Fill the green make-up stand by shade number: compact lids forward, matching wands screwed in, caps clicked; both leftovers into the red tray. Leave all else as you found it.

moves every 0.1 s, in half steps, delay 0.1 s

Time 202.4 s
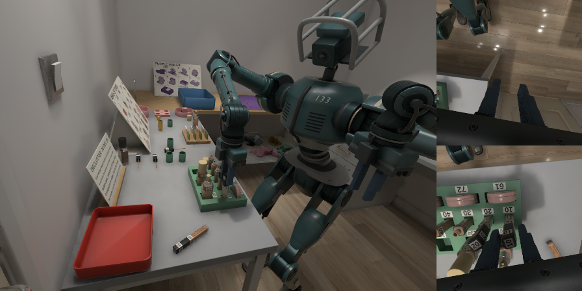C525 R519602400501600501543500410028e506521470 L590570353500600500521500402028e658542337

R500470500
R482456509499504502500
R454452522498508506520
R428462536497512512500e491472547
R411476544497516515500e490476551
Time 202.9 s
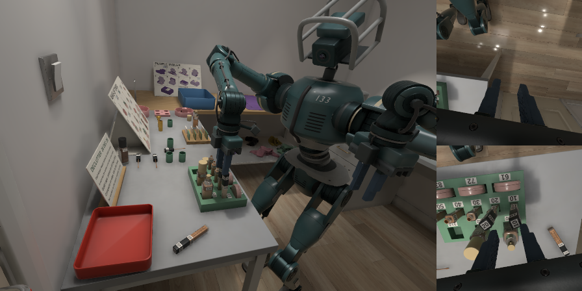C525 R508592406495600499537501407048e504515477 L590570353500600501521500402028e658542337

R404484547497518515500e489484553
R403486548497518515500e487490552
R403486548496518517500e488492550
R403486548496518517500e491494547
R403488548497518515500e492498540
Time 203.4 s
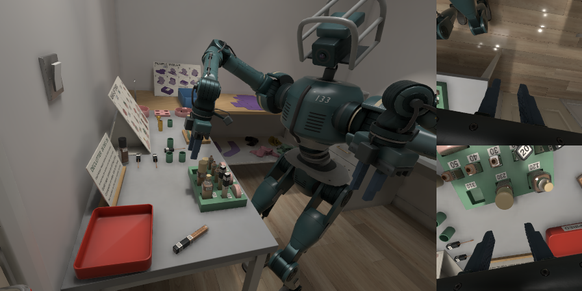C525 R481588418480598497520501402048e501513491 L590570353500600500521500402028e658542337

R401490547497518515500
R403492548497518515500e486518539
R402494550499518516500e486522536
R402496550499518516500e488520528
R403498551501518517500e486528524
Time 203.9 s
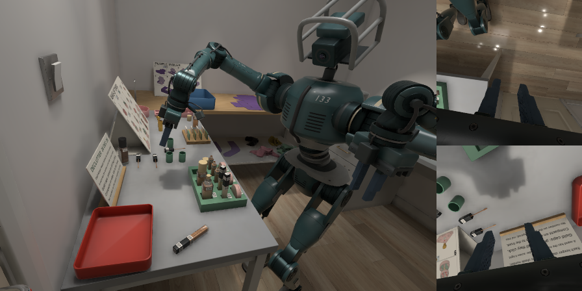C525 R454586432467594500503501400048e498516500 L590570353500600501521500402028e658542337

R403500551501518517500e488528518
R402502550501518517500e492520509
R403502548501518517500e491526506
R403504551501518517500e488534504
R403506551501518517500
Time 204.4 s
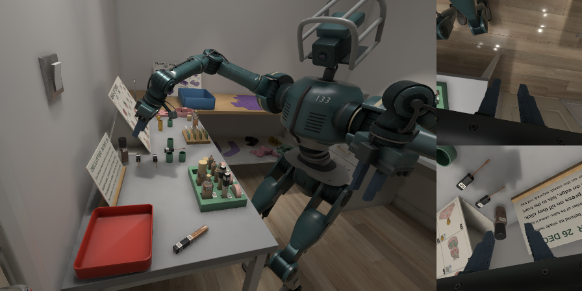C525 R431587444455589507487501401048e495524503 L590570353500600500521500402028e658542337

R405506549502518516500
R428516536501514513500
R461530519
R486528507499502504500
hold
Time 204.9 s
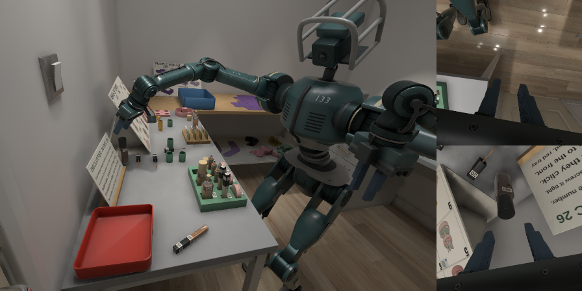C525 R415593452448584512477500403048e493531501 L590570354500600500521500402028e658542337

hold
hold
R500502500
R500508500500502500500
R501516498500504500500
R502530497
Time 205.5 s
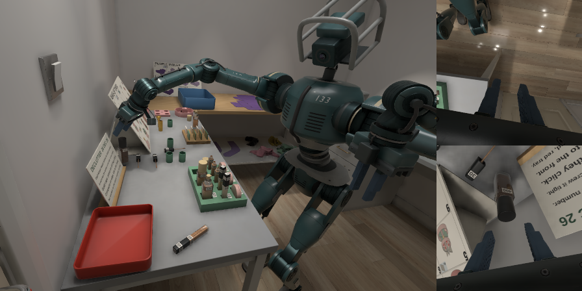C525 R415594452447584513476500403048e493532500 L590570353500600500521500402028e658542337

R501540498
R500546500
R500542500
R501528498
R500514500
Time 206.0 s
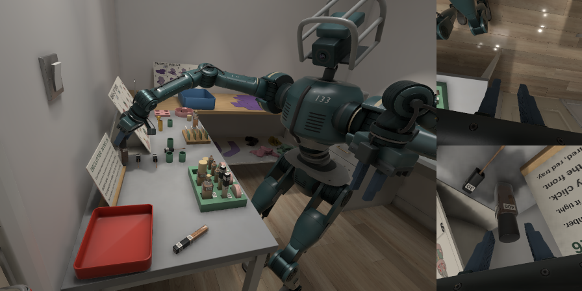C525 R415604452448584513476500403048e492537499 L590570353500600500521500402028e658542337

hold
hold
R500498500500500500474
hold
hold
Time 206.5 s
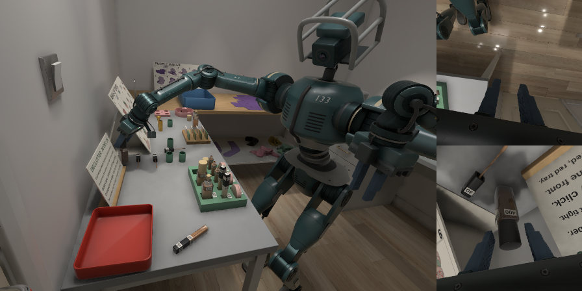C525 R415605452448584513476500403042e492538499 L590570353500600500521500402028e658542337

hold
hold
hold
hold
R500500500500500500490
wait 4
R500490500
R500478500
R500462500
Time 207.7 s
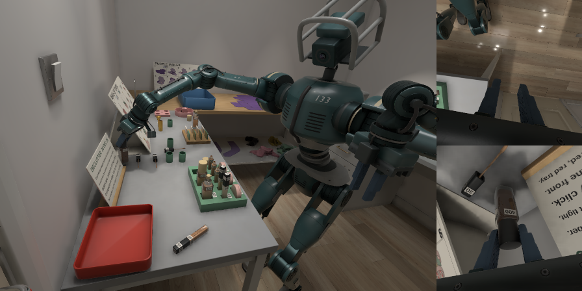C525 R415604452448584513476500403030e492537499 L590570353501600501521500402028e658542337

R501452498
R501456498
R500470500
R499486502
hold
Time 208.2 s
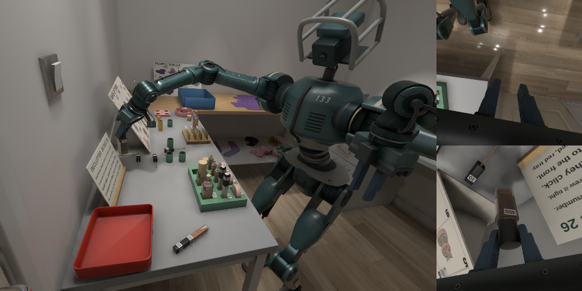C525 R415594452448584513476500403030e493533500 L590570353500600501521500402028e658542337

hold
R512486503
R527472506
R547450512
R561436517
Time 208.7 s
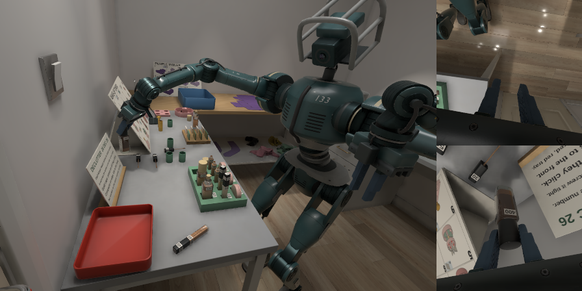C525 R419590453447584513476500403030e494529506 L590570353501600501521500402028e658542337

R569428519
R572426519
R570426518e522456543
R567430516
R553446514
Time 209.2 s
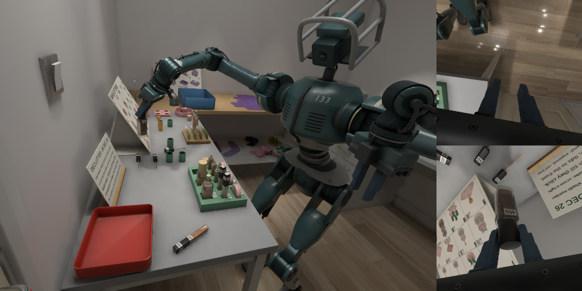C525 R439568458447584513476500403030e499517520 L590570353500600501521500402028e658542337

R537464510
R518482505
hold
hold
hold
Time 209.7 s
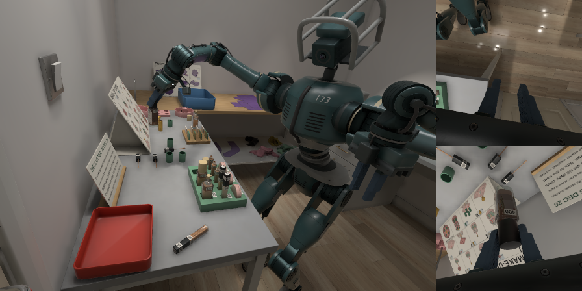C525 R444563460447584513476500403030e500515523 L590570353500600500521500402028e658542337

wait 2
B501500499
B501500498
B502501498
B502501498
B502501497
B503500496
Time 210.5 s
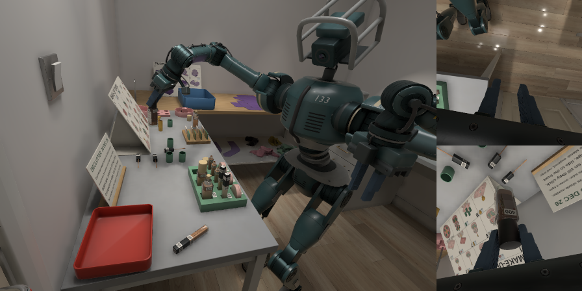C525 R443563460448584514475500403030e500515523 L588571353500600501521500402028e656542336

B503500496
B503501496
B504501496
B504501495
B504501494
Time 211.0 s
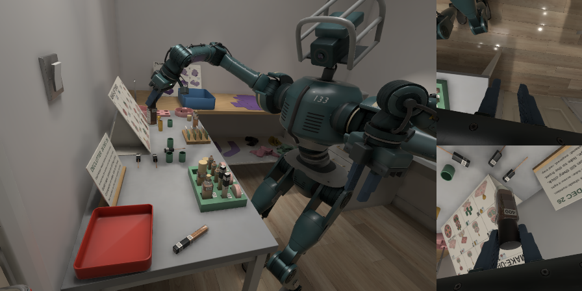C525 R442563462448584515473500404030e500515523 L585570352500600501519500402028e653542334

B505502494
B505501494
B505501494
B505501494
B505502494
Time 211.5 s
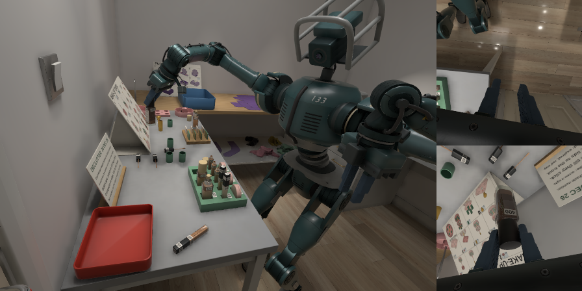C525 R440563464448584516471500404030e499515524 L581570351501600500517500401028e648542331

B505502494
B505501494
B505501493
B505501493
B505501493
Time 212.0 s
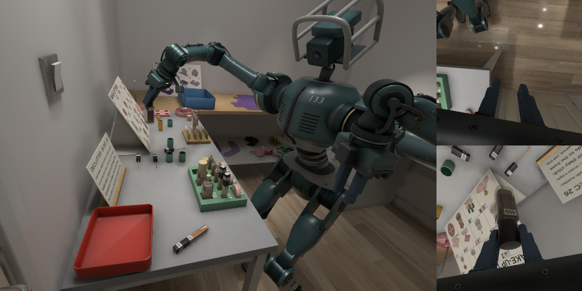C525 R438563466449584517469500405030e499515525 L576570349501600500514500401028e643542328

B505501494
B505502494
B505502494
B505501494
B505501495
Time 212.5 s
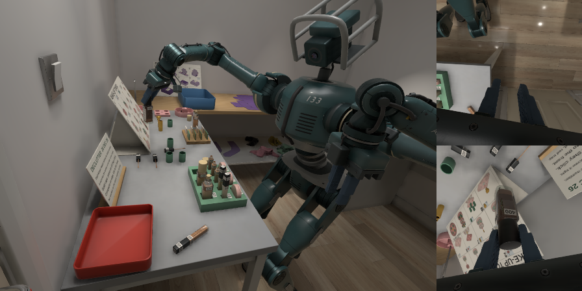C525 R436563467449584518467500406030e498515525 L572571348501600500512500401028e638542325

B504501495
B504501495
B504501495
B504501496
B503501496
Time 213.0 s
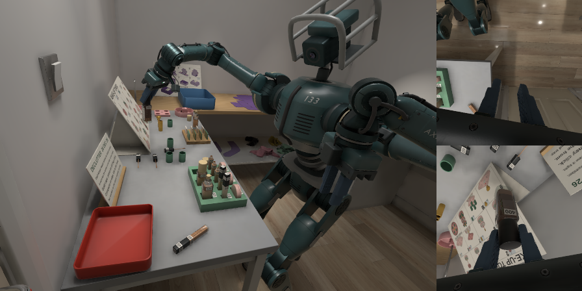C525 R434563469449584519465500406030e498515525 L568570347501600500510500401028e634542323

B502501497
B502500497
B502500498
B502500498
hold
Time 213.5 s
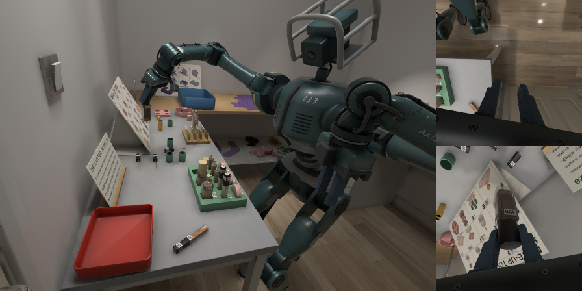C525 R434563470450584520464500407030e497515526 L566570347501600500509500400028e631542322

B501501499
hold
hold
B500500499
hold
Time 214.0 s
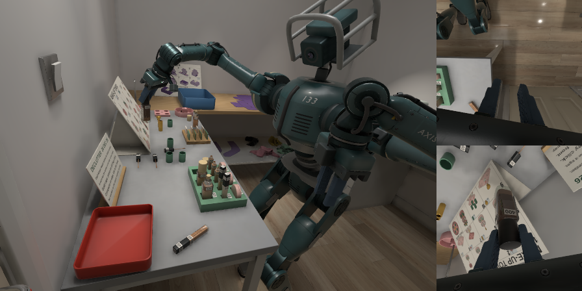C525 R434563470450584520464500407030e498515526 L565570346501600500509500400028e631542322

B501500498
B502500498
B503500497
B503501497
B503501496
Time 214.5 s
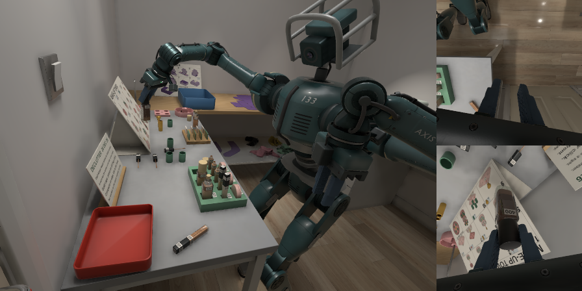C525 R433563471450584520463500407030e497515526 L564570346501600500508500400028e629542321

B503501496
B503501496
B504501495
B504501495
B505501495
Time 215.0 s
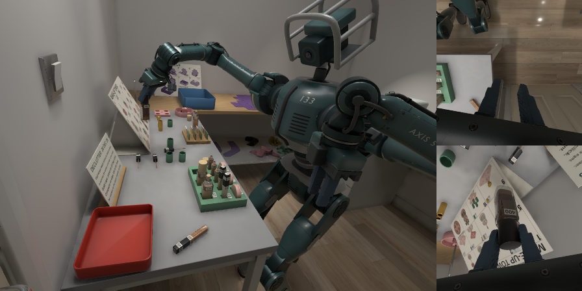C525 R432563473450584521461500408030e497515526 L560570345501600500506500400028e625542319

B505501494
B505501494
B505501494
B505502494
B505502493
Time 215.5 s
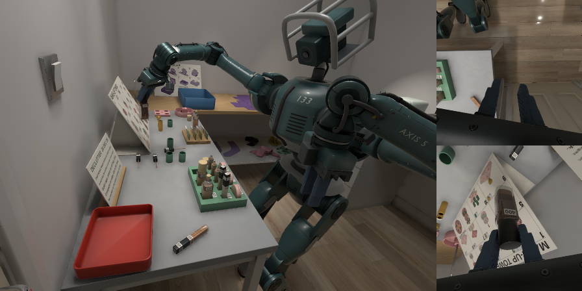C525 R430563474450584522459500409030e497515527 L556570345501600500504500400028e620542317

B505501493
B505501494
B505501494
B505502493
B505501493
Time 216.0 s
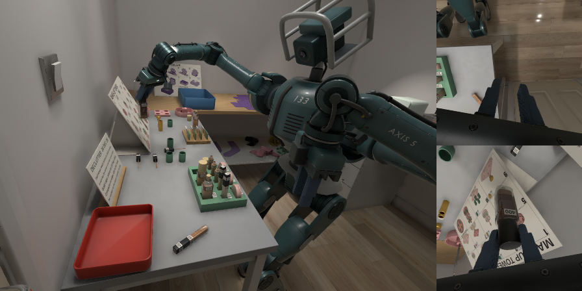C525 R428563477451584523457500410030e496515528 L550570344501600500502500400028e614542314

B505501494
B505501494
B505502494
B505501494
B504501495
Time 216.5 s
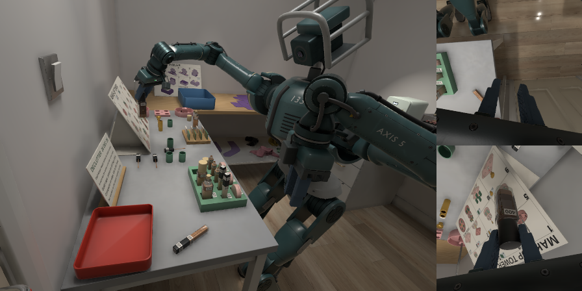C525 R427563479452584525455500411030e496515528 L546571343501600500499500400028e609542312

B504501495
B504501496
B504501496
B503501496
B502501496
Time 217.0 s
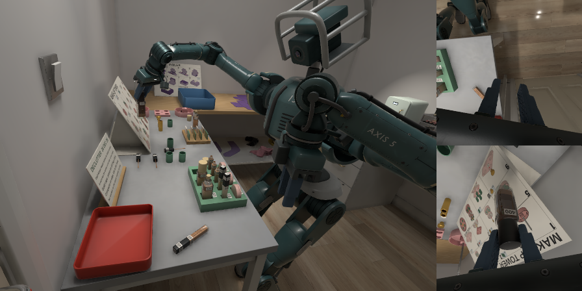C525 R425563481452584525453500412030e495515529 L543570343501600500498500400028e605542311

B502501497
B502500498
B502500498
hold
hold
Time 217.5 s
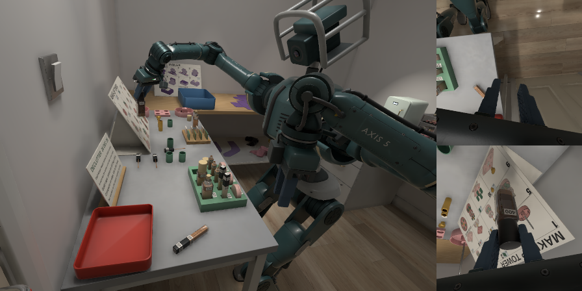C525 R425563482452584526452500412030e495515529 L541570343501600500497500400028e603542310

hold
B501500499
B502501497
B503501496
B504501495
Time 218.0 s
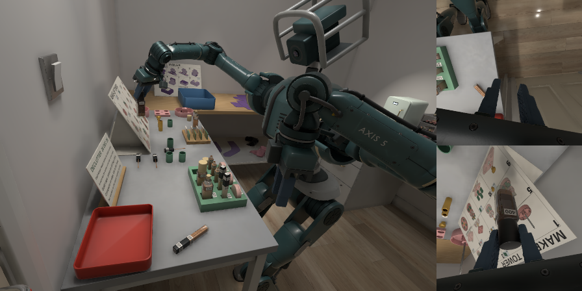C525 R425563482452584526452500412030e495515529 L539570343501600500496500400028e601542310

B505501495
B504501495
B503501496
B502501497
hold
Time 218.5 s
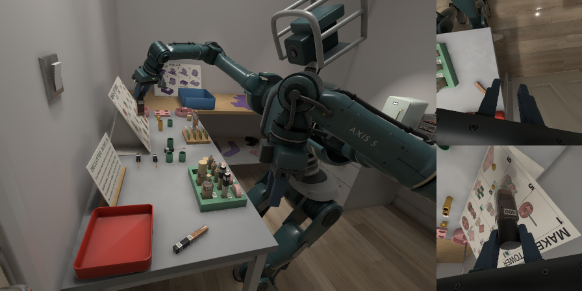C525 R424563484453584527450500413030e495515529 L536570342501600500494500400028e597542308

hold
hold
hold
hold
R504504479500492500500
R511508455500482500500
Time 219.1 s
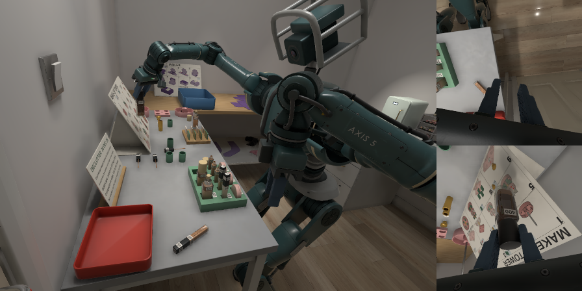C525 R424564482452584526452500412030e495516529 L536570342501600500494500400028e597542308

R518512426500472500500
R524518403500464500500e487496469
R527522391500458500500e486494464
R528520389500456500500e483498460
R528520389500456500500e483502457
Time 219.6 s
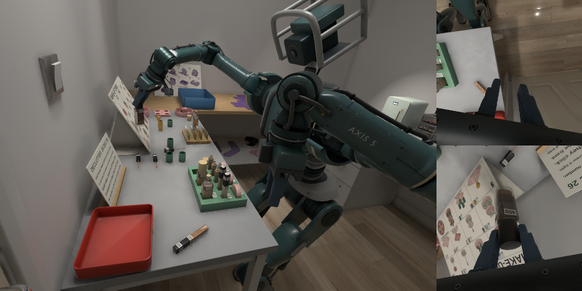C525 R431568457446584509484500401030e491515521 L536570342501600500494500400028e597542308

R529520392500458500500e482504455
R531520388498458499500e483504450
R531520388498458499500
R530520390500458500500
R529520392500458500500
